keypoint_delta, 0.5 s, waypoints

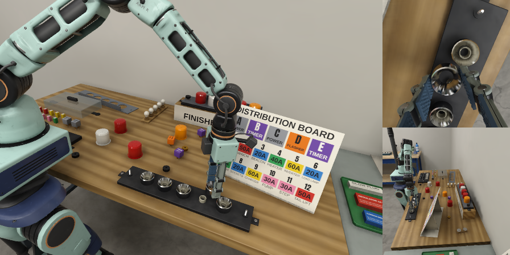R 106 488 516, 0 100 0, 21 0 -98, 45. Base. Camera 558, 4 49 87, 100 -8 0

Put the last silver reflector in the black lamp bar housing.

R473513491500499497499500506 B500500500
